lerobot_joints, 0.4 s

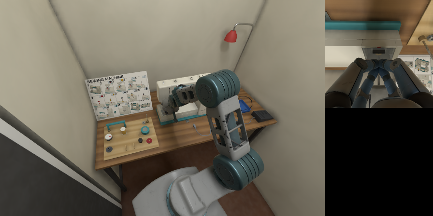R joints 92 -95 33 111 7 2 -34, 565 -180 842, 54 -9 -83, 70 59 39, 2, tips 0 -10 159, 10 0 160, 0 11 159, -11 0 159. Torso joints 561. Base. Head -26 47. Camera 12 128 1533, 61 -30 -74, -44 -90 0
{"j1.pos": 92.1, "j2.pos": -95.1, "j3.pos": 33.3, "j4.pos": 111.3, "j5.pos": 7.1, "j6.pos": 2.5, "j7.pos": -34.2, "grip.pos": 1, "thumb_x.pos": 0.0, "thumb_y.pos": -10.2, "thumb_z.pos": 159.1, "index_x.pos": 10.4, "index_y.pos": 0.0, "index_z.pos": 159.7, "middle_x.pos": 0.0, "middle_y.pos": 11.0, "middle_z.pos": 158.9, "ring_x.pos": -11.1, "ring_y.pos": 0.0, "ring_z.pos": 158.8, "t1.pos": 561.4, "forward.pos": 0.0, "left.pos": 0.0, "turn_left.pos": 0.0, "pan.pos": -26.0, "tilt.pos": 47.3}

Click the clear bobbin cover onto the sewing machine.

{"j1.pos": 90.6, "j2.pos": -93.8, "j3.pos": 37.0, "j4.pos": 109.7, "j5.pos": 7.7, "j6.pos": 0.0, "j7.pos": -33.5, "grip.pos": 0, "thumb_x.pos": 0.0, "thumb_y.pos": -4.1, "thumb_z.pos": 155.2, "index_x.pos": 1.0, "index_y.pos": 0.0, "index_z.pos": 154.7, "middle_x.pos": 0.0, "middle_y.pos": 2.8, "middle_z.pos": 155.1, "ring_x.pos": -3.2, "ring_y.pos": 0.0, "ring_z.pos": 155.0, "t1.pos": 561.4, "forward.pos": 0.0, "left.pos": 0.0, "turn_left.pos": 0.0, "pan.pos": -26.0, "tilt.pos": 47.3}
